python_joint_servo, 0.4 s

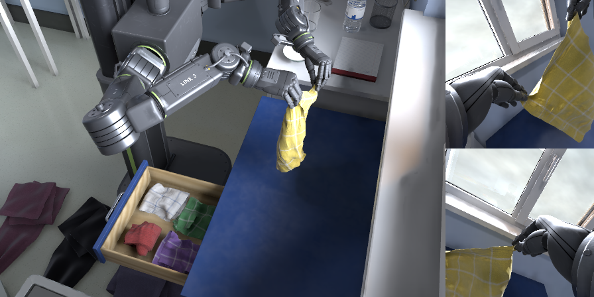R joints 146 67 -122 132 56 -58 88, 506 -206 477, 51 22 -83, 86 -13 50, 0, tips 11 39 104, 18 42 105, 2 38 106, -10 38 102, -24 39 92. L joints 91 36 -83 115 46 -48 78, 535 -41 373, 21 -51 -83, -85 32 -41, 0, tips 14 -38 105, 18 -46 107, 6 -40 107, -10 -38 102, -23 -40 92. Torso joints 566. Base. Camera 606 -992 1217, -23 60 -77, 95 32 -3
right.servo_j([2.554, 1.167, -2.126, 2.307, 0.979, -1.007, 1.544])
right.gripper.move(0.000)
right.move_thumb(0.011, 0.039, 0.104)
right.move_index(0.018, 0.042, 0.105)
right.move_middle(0.002, 0.038, 0.106)
right.move_ring(-0.010, 0.038, 0.102)
right.move_little(-0.024, 0.039, 0.092)
left.servo_j([1.583, 0.635, -1.447, 2.004, 0.801, -0.832, 1.366])
left.gripper.move(0.000)
left.move_thumb(0.014, -0.038, 0.105)
left.move_index(0.018, -0.046, 0.107)
left.move_middle(0.006, -0.040, 0.107)
left.move_ring(-0.010, -0.038, 0.102)
left.move_little(-0.023, -0.040, 0.092)
torso.move(0.566)
base.move(0.000, 0.000, 0.000)

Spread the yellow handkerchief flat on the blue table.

right.servo_j([2.420, 1.454, -2.172, 2.434, 0.753, -0.684, 1.443])
right.move_thumb(0.015, 0.058, 0.095)
right.move_index(0.016, 0.029, 0.100)
right.move_middle(0.004, 0.033, 0.102)
right.move_little(-0.024, 0.040, 0.092)
left.servo_j([1.704, 0.641, -1.468, 2.154, 0.868, -1.160, 1.422])
left.move_thumb(0.015, -0.062, 0.095)
left.move_index(0.016, -0.029, 0.099)
left.move_middle(0.004, -0.032, 0.102)
left.move_little(-0.023, -0.041, 0.092)
